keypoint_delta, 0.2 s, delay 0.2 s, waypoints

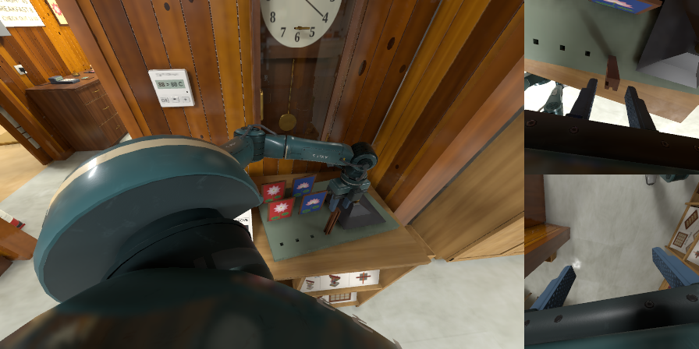R 451 279 -445, 0 100 0, -52 0 86, 110. L 264 478 380, 0 100 1, 97 0 25, 41. Base. Head 59 41. Camera 1416, 0 66 75, 100 0 0

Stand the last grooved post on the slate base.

L501544502500501497499500498 B500500499 E499500
